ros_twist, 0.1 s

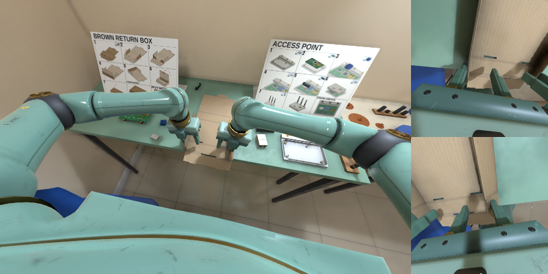R 415 -15 865, -1 17 -99, -1 -99 -17, 48. L 417 131 864, -1 -17 -99, -2 -99 17, 50. Base. Camera 138 14 1351, 53 10 -84, 19 -98 0

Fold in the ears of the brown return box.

right_twist: {linear: {x: -0.043, y: -0.083, z: -0.045}, angular: {x: -0.13, y: 0.03, z: 0.04}}
right_gripper: {position: 0.048}
left_twist: {linear: {x: -0.034, y: 0.091, z: -0.050}, angular: {x: 0.10, y: 0.03, z: -0.07}}
left_gripper: {position: 0.050}
cmd_vel: {linear: {x: 0.000, y: 0.000}, angular: {z: 0.00}}
